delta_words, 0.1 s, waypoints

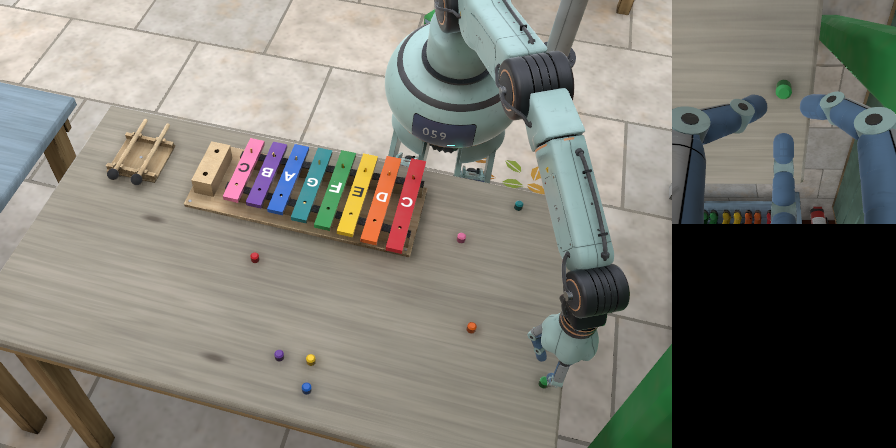R 390 1170 564, 0 100 0, 70 0 -71, 31, tips 0 -24 147, 20 11 146, -20 11 146. Base. Camera 1235, 0 80 60, 100 0 0

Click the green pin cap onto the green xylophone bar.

R left 1 down 33 near 1 ccw 1 open 1t500499500i499500500m500500500 B500500500
